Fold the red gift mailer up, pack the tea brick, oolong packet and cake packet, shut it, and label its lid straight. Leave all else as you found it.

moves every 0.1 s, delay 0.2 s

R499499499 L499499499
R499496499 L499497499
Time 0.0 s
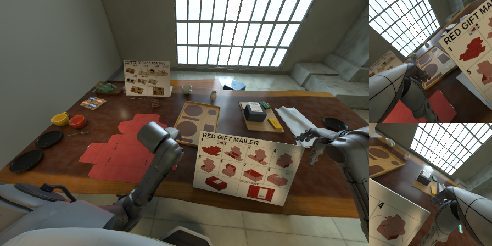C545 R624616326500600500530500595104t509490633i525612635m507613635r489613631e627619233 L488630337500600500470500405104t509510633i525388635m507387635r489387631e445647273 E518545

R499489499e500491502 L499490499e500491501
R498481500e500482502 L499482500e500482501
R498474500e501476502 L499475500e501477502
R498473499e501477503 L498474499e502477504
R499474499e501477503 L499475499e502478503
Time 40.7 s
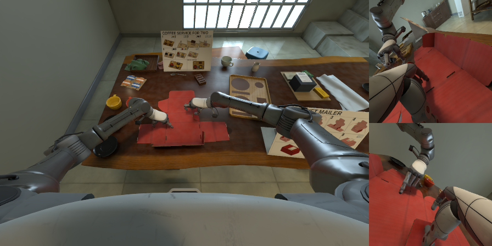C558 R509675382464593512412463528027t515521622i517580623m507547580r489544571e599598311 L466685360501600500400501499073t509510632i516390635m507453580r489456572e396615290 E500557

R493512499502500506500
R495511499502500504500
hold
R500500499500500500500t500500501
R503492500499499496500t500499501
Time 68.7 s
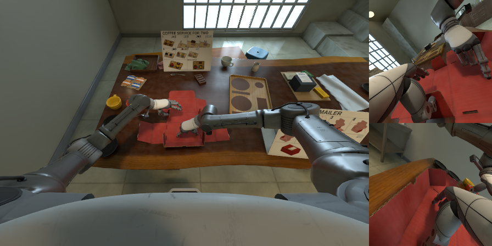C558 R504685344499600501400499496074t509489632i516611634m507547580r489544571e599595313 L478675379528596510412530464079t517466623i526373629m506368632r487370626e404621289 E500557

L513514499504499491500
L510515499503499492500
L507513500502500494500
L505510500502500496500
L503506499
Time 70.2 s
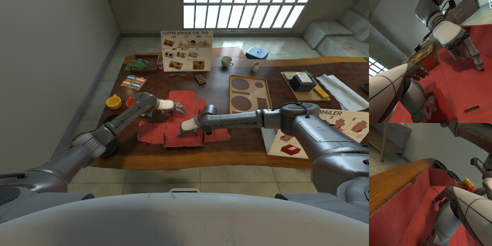C558 R504685344499600501400499496074t509489632i516611634m507547580r489544571e599595313 L480677379514598512403516480078t517465622i526373629m506368632r487370626e408619294 E500557

L487501501499506516500
L487503501499507516500
L488504501499506514500
L492502501499504509500
hold
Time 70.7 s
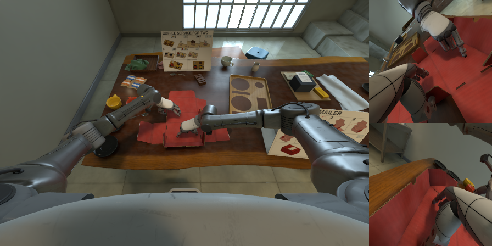C558 R504685344499600501400499496074t509489632i516611634m507547580r489544571e599595313 L473678380490599509401491491078t517465622i526373629m506368632r487370626e408612302 E500557

hold
hold
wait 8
Li499506503m500508502
Li500510505m501516505
Li501515506m501516505
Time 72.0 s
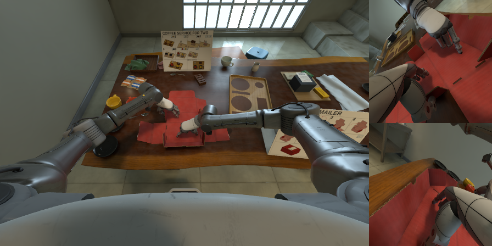C558 R504685344499600501400499496074t509489632i516611634m507547580r489544571e599595313 L470678380482598509402483494078t517465622i526373629m506368632r487370626e409610304 E500557

Li504515506m502516503
Li506516505m502516502
Li503516503m500516501
Li500516503m498516500
Li497516502m498516499
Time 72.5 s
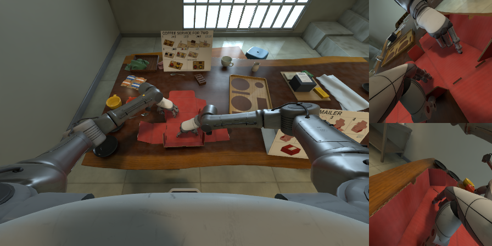C558 R504685344499600501400499496074t509489632i516611634m507547580r489544571e599595313 L470678380482598509402483494057t517465622i530393636m508391638r487370626e409610304 E500557

Li497516501m498516498
Li497516500m499515497
Li498516499m500515497
Li498516498m500514496
Li498515497m500514495
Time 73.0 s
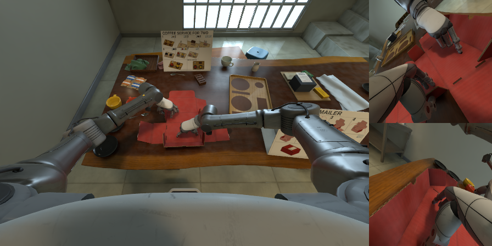C558 R504685344499600501400499496074t509489632i516611634m507547580r489544571e599595313 L470678380482598509402483494031t517465622i528419639m505417636r487370626e409610304 E500557

Li497515496m500514494
Li498513496m500513493
Li498510496m500513493
Li499507497m500512492
Li499507496m500511491
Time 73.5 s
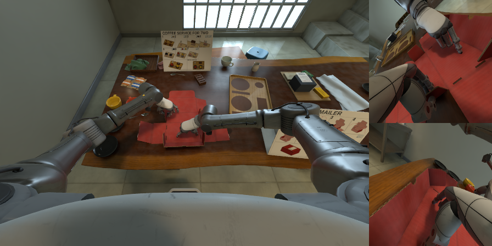C558 R504685344499600501400499496074t509489632i516611634m507547580r489544571e599595313 L470678380482598509402483494008t517465622i524443635m506439628r487370626e409610304 E500557

Li499509495m500511491
L500498497i498510494m500510491
L500495492i498512494m500510491
L501493488i498512493m500508492
L501492484i498512492m500506494
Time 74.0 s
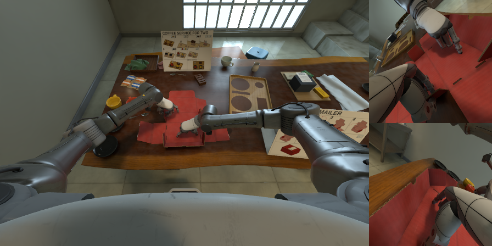C558 R504685344499600501400499496074t509489632i516611634m507547580r489544571e599595313 L470678379483598509402483494001t516468624i523449631m505451619r487370626e408610304 E500557

L501492482
L501494480
L501496479
L502498479
L502502479
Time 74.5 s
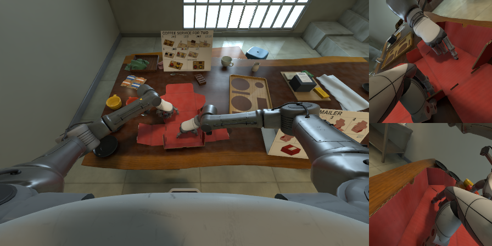C558 R504685343499600500400499495073t509490632i520611635m507547580r489544571e599594313 L471675373482598509402483494000t516470626i522454628m505455615r487370626e403612299 E500557

L502505479
Ri497487503 L501508480
Ri496487503 L501511482
L501513485499500501500
Ri495487502 L501513487499500502500
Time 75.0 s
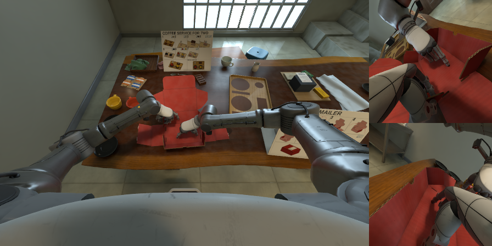C558 R504685344499600500400499495073t509490632i520611635m507547580r489544571e599594314 L471676362482598510402483494000t516471626i522456627m505456612r487370626e399615293 E500557

Ri495487502 L501513489499499504500
Ri495488502 L501513493499499506500
Ri495488502 L502513496499499508500
Ri496488502 L501512498499498510500
L500510500499498509500
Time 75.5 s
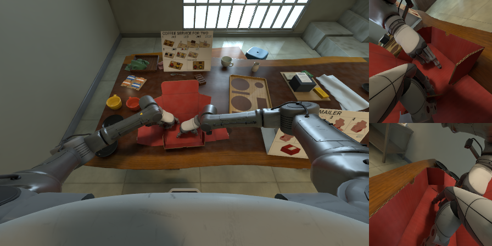C558 R504685344499600500400499494072t509490632i517609635m507547580r489544571e599594314 L472680357476597509403477494000t516471626i522456627m505456612r487370626e400617291 E500557

hold
L499508500499500503500m500503497r497502500
Lm500504495r495503501
Ri499489502 Lm500505494r494504501
Lm500506493r493504503
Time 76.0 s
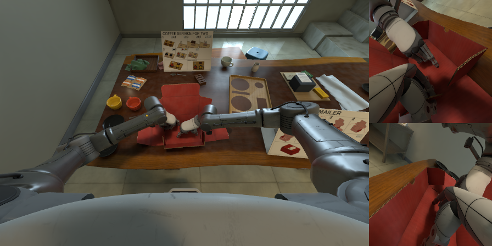C557 R504686344499600501400499494072t509490632i515609635m507547580r489544571e599594315 L472682357468594509405468492000t516471626i522456627m505457612r488370625e403618293 E500557

Lr492505503
Lr492506504
hold
Ri499489502
hold
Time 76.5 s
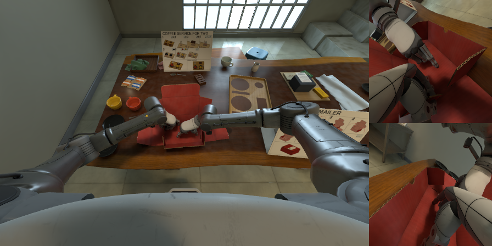C557 R504685344499600501400499495072t509490632i515609635m507547580r489544571e599594315 L472682357468594510405469493000t516471626i522456627m505459610r485371626e403618293 E500557

Ri500489502
hold
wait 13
Ri500489503
hold
hold
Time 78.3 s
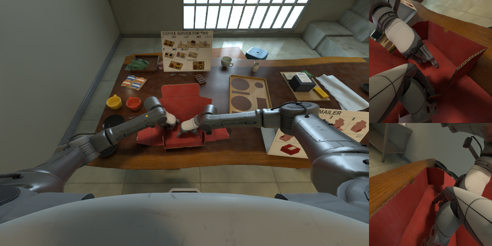C557 R504685344499600501400499495072t509490632i516609635m507547580r489544571e599594315 L472682357468594510405469493000t516471626i522457627m505459609r481372627e403618293 E500557

Ri500489502
hold
Ri500490502
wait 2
R505493501500499499500t501505502i500488503
R509477502500497499500t501509502i499491501
